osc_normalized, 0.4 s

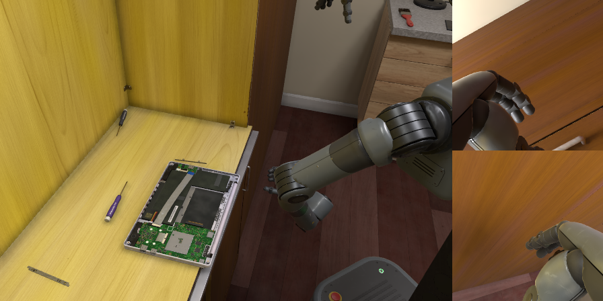R 533 32 1159, 0 0 -100, 100 0 0, 96, tips 17 -13 122, 29 106 124, 6 107 125, -18 107 121. L 504 201 560, 73 65 -21, -66 75 -1, 44, tips 16 -16 124, 26 -77 125, 6 -77 124, -15 -77 121. Camera -317 909 1582, 66 -41 -63, -50 -87 4

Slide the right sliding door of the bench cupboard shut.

[0.001, -0.004, 0.000, 0.000, 0.000, -0.002, -1.00, 0.000, 0.000, 0.000, 0.000, 0.000, 0.000, 0.000, 0.000, 0.000, 0.000, 0.000, 0.000, -0.117, -0.125, -0.002, 0.000, 0.000, -0.002, 0.08, 0.000, 0.000, 0.000, 0.000, 0.000, 0.000, 0.000, 0.000, 0.000, 0.000, 0.000, 0.000]
